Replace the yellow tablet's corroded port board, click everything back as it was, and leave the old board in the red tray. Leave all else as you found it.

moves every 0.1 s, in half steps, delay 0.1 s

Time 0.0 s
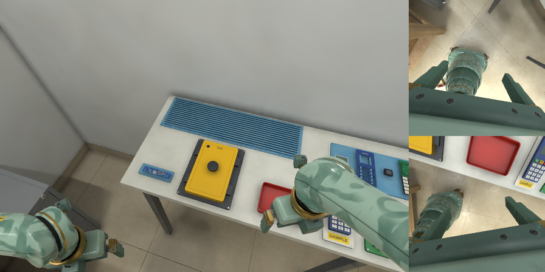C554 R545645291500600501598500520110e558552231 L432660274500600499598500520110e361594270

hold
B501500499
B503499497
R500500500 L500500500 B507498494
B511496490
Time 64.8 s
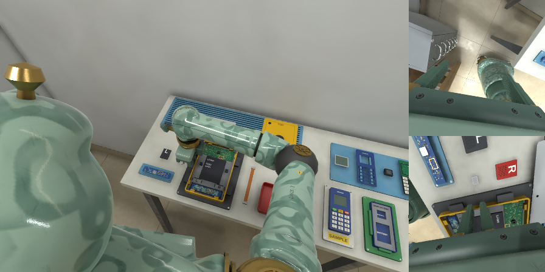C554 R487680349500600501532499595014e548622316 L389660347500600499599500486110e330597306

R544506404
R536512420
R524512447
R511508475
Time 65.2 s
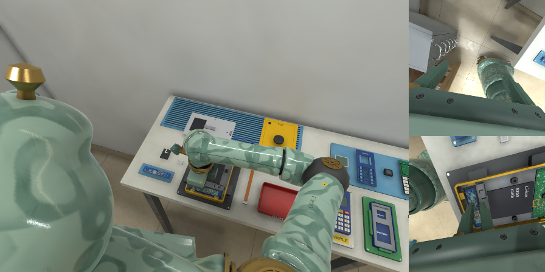C554 R495682331500600501531499595014e562622308 L389660347500600499599500486110e330597306

hold
hold
hold
R500504498
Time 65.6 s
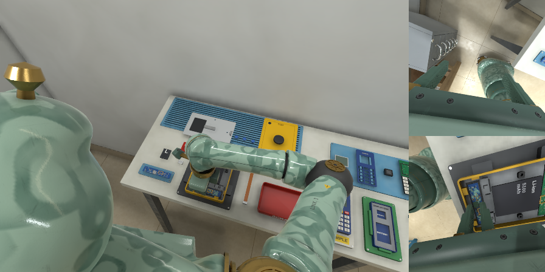C554 R496682330500600500532500595014e564623306 L389660347500600499599500486110e330597306

R500510498
R498510498
R498506496
R498508496
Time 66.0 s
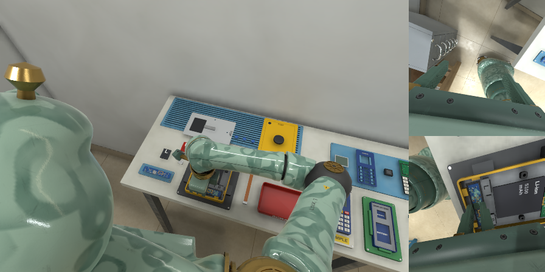C554 R496684329500600500531500595014e564624306 L389660347500600499599500486110e330597306

R500512498
hold
hold
hold
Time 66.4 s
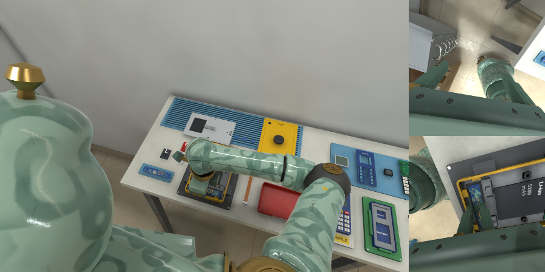C554 R496686329500600500532500595014e564625306 L389660347500600499599500486110e330597306

R500500498500500500495
hold
hold
R500500500500500500497
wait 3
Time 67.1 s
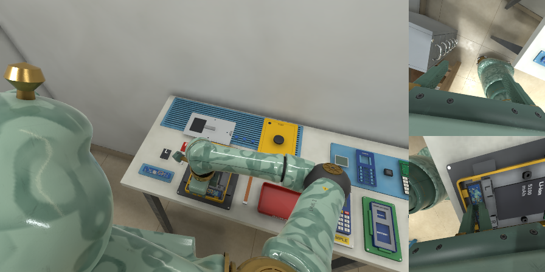C554 R496686329500600500532500595010e564625306 L389660347500600499599500486110e330597306

hold
R500494498
R500486498
R500476500
R504472498
R527474495
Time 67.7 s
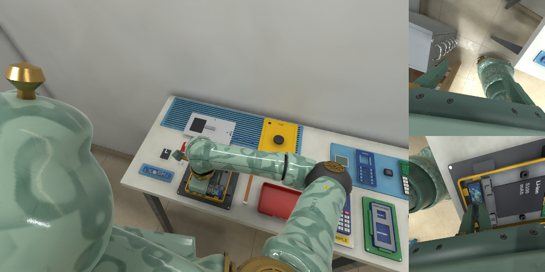C554 R496683329500600500532500595010e564623306 L389660347500600499599500486110e330597306

R558482489
R584486484
R599490480
R605494478
